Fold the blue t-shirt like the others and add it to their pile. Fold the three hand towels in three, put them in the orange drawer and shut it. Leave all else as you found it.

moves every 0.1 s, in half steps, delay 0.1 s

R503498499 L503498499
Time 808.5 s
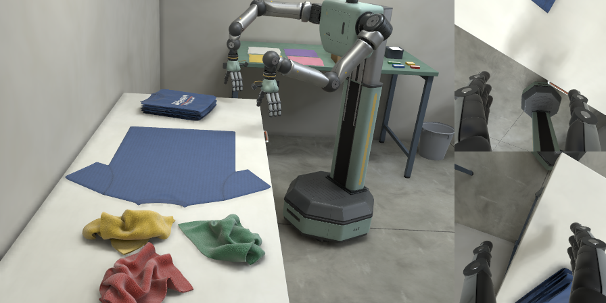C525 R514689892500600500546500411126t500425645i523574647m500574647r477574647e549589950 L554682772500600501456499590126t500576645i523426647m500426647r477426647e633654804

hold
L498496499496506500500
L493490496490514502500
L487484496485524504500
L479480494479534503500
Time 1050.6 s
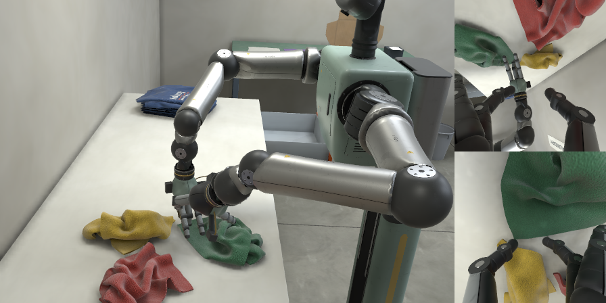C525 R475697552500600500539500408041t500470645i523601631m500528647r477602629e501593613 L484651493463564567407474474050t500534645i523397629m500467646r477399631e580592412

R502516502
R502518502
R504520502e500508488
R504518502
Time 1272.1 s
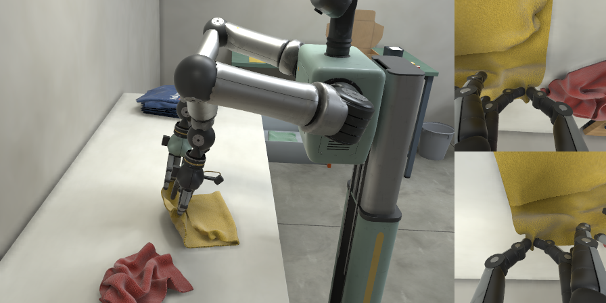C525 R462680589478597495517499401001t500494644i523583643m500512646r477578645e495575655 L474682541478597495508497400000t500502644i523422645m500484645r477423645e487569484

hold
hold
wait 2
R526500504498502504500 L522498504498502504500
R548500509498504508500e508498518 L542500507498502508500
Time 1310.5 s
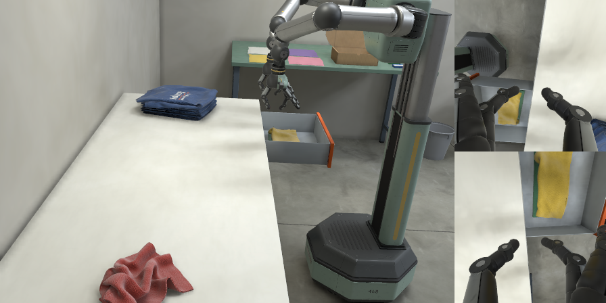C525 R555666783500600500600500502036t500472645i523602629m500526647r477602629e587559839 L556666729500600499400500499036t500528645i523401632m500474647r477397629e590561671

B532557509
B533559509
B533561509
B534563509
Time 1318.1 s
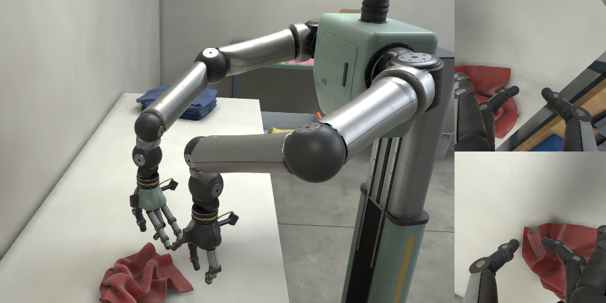C525 R453690523500600500575500434036t500472645i523602629m500526647r477602629e492584577 L492683475500600501554501416037t500528645i523401632m500473647r477397629e539581427

hold
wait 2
R503498505 L501498504
hold
hold
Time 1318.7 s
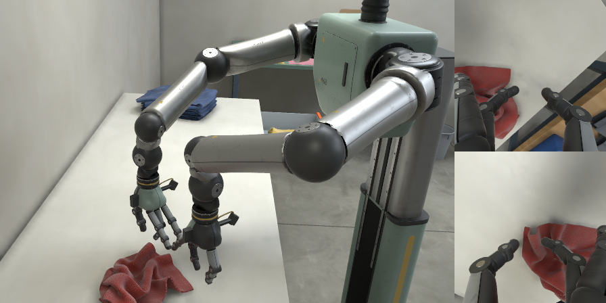C525 R453690523500600500575500434036t500472645i523602629m500526647r477602629e492584577 L492683475500600501554501416037t500528645i523401632m500473647r477397629e539581427

hold
R502502499500498500500
R502506492500496500500
R501514488500494500500
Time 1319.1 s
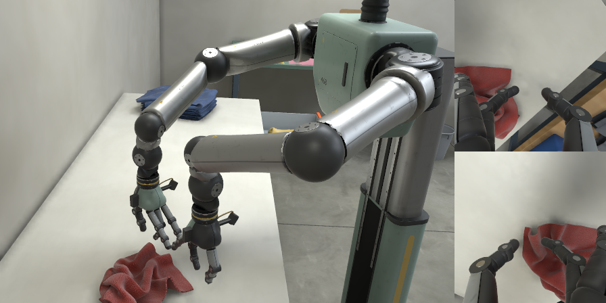C525 R453690523500600500576500435036t500472645i523602629m500526647r477602629e493585575 L492683475500600500554500416037t500528645i523401632m500473647r477397629e539581427

R501520486500494500500
R502522490500494500500
R503522495500494502500
R504524501500496502500 L501498502
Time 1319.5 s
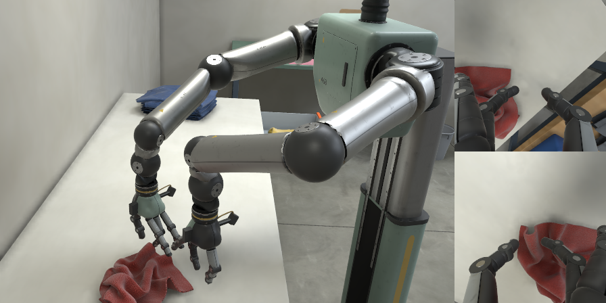C525 R452694520501600500578500438036t500472645i523602629m500526647r477602629e495588570 L492683475500600500554501416037t500528645i523401632m500473647r477397629e539581427

R503524505
R503518503
R503514503
hold
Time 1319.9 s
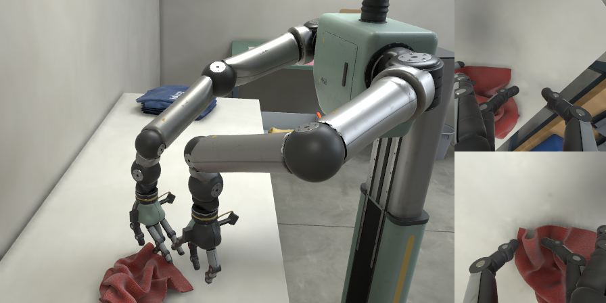C525 R453700520500600500580500439036t500472645i523602629m500526647r477602629e498592567 L492683475500600500554500416037t500528645i523401632m500473647r477397629e539581427

R503500503
hold
hold
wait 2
R505498505
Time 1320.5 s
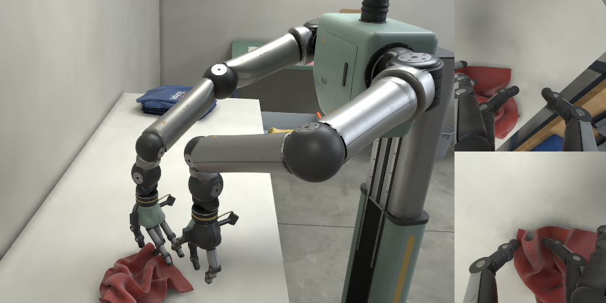C525 R452701519500600500579500439036t500472645i523602629m500526647r477602629e499592566 L492683475500600500554501416037t500528645i523401632m500473647r477397629e539581427

hold
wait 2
Rt500504500m500496500
Rt500505500m500495500
Rt500505500m500495500
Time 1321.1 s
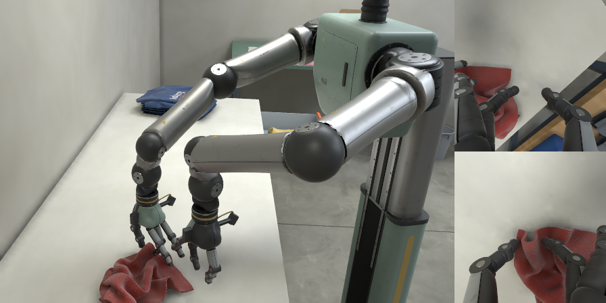C525 R453701520500600500579500439034t500473645i523602629m500524647r477602629e498592567 L492683475500600501554501416037t500528645i523401632m500473647r477397629e539581427

Rt500505500m500495500
Rt500505500m500495500
Rt500505500m500495500
Rt500505500m500494500
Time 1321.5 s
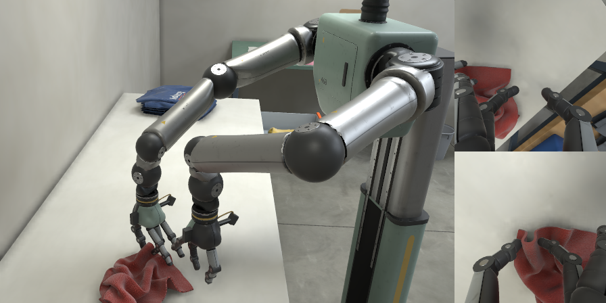C525 R453701520500600500579500439022t500479645i523602629m500519647r477602629e498592567 L492683475500600501554501416037t500528645i523401632m500473647r477397629e539581427

Rt500505500m500494500
Rt500505500m500494500
Rt500505500m500494500
Rt500505500m500494500
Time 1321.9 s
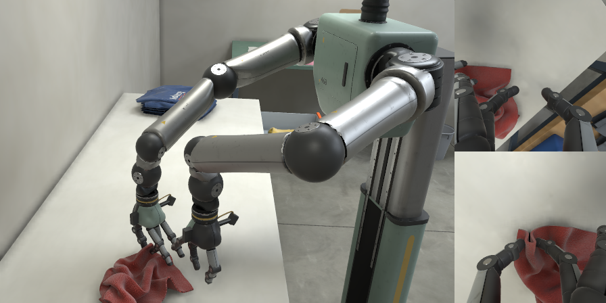C525 R453701520500600500579500439012t500484645i523602629m500513647r477602629e498592567 L492683475500600501554501416037t500528645i523401632m500473647r477397629e539581427

Rt500505500m500494500
Rt500505500m500493499
Rt500506500m500492499
Rt500503499m500495498
Rt500513494i500498502m500480490r500497502
Rt500524488i500495504m500466479r500495504
Rt500530483i500494505m500458470r500494505
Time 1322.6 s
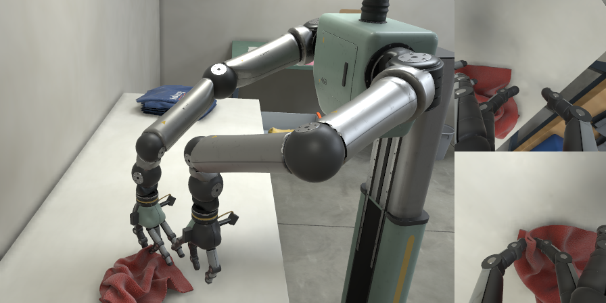C525 R453701520500600500579500439005t500487646i523602629m500509648r477602629e498592567 L492683475500600501554501416037t500528645i523401632m500473647r477397629e539581427

Ri500494505r500494505
Ri500494505r500494505
Ri500493505r500493505
Ri500493505r500493504
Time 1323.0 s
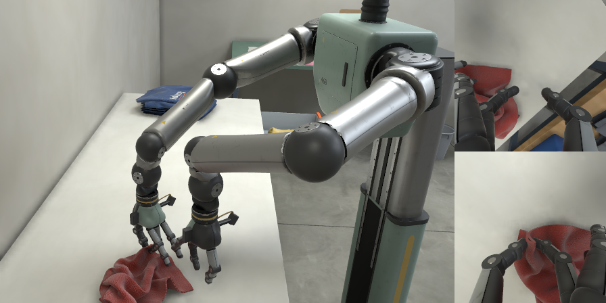C525 R453701520500600500579500439002t500488646i523596635m500508647r477595635e498592567 L492683475500600501554501416037t500528645i523401632m500473647r477397629e539581427

Ri500493504r500493504
Ri500493504r500493504
Ri500493504r500494503
Ri500493504r500494503
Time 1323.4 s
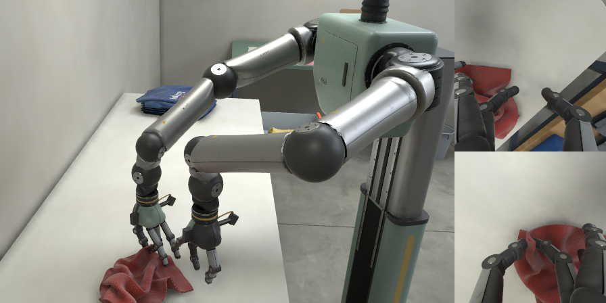C525 R453701520500600500579500439002t500488646i523587640m500508647r477587640e498592567 L492683475500600501554501416037t500528645i523401632m500473647r477397629e539581427

Ri500493504r500495503
Ri500494503
Rr500496502
hold
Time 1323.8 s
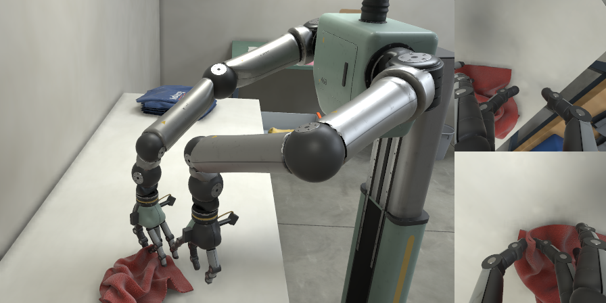C525 R453701520500600500579500439002t500488646i523580644m500508647r477581643e498592567 L492683475500600501554501416037t500528645i523401632m500473647r477397629e539581427

hold
Rr500499501
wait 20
R503496507500502500500 L499502506
R500494510500504500500 L495504511
R497494514500506500500 L492508517
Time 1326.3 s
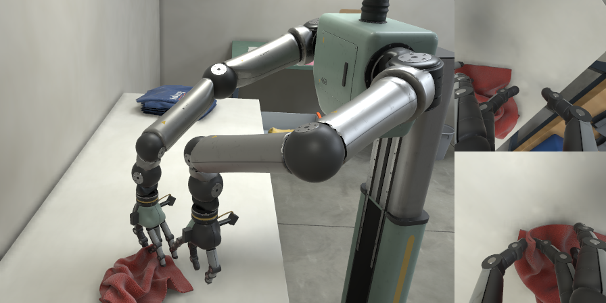C525 R452701520500600500579500438002t500488646i523578645m500508647r477578645e498592567 L492684476500600501554501416037t500528645i523401632m500473647r477397629e538582428

R494494517500510500500 L487512522
R494494519500512500500 L484516525e475504529
R494492517500510500500 L481518528e471508534
R494492517500510500500 L478518532
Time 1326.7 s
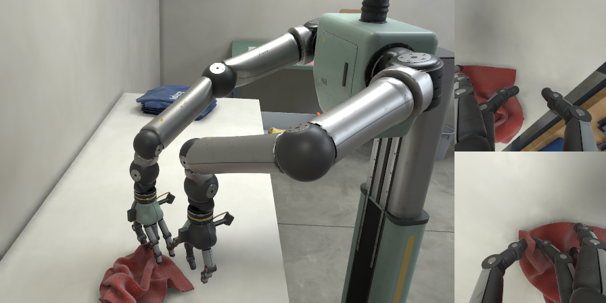C525 R451700522500600500575500434002t500488646i523578645m500508647r477578645e497592568 L489687479500600501554500416037t500528645i523401632m500473647r477397629e535583431

R494492517500512500500 L481520530
R494492517498512500500 L479520530
R494494517500512500500 L481520528
R494494517500510500500 L483516527
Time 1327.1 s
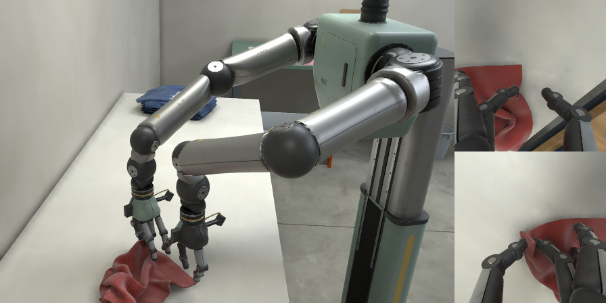C525 R448699526500600500568500427002t500488646i523578645m500508647r477578645e496592571 L484692487500600501554500416037t500528645i523401632m500473647r477397629e530587440

R497492514500510500500 L486512524
R497492514500508500500 L490510516
R500496510500506500500 L493506513
L499502506
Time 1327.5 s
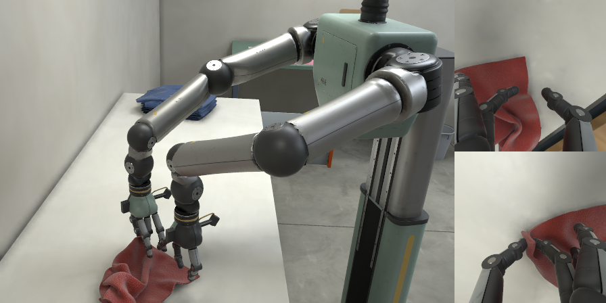C525 R447698528500600500564500423002t500488646i523578645m500507647r477578645e496591572 L481695491500600501554500416037t500528645i523401632m500473647r477397629e528589444

hold
R503496503
hold
L501498502
